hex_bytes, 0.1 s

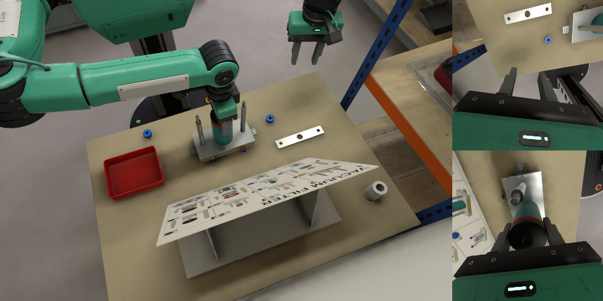R -30 630 410, -1 100 -1, -34 1 94, 58. L 183 530 529, 0 100 -1, -100 0 3, 40. Base. Camera 745, -3 89 45, 100 3 0

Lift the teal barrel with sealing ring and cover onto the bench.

8058037F8800800800911800800800800800800A20800800800
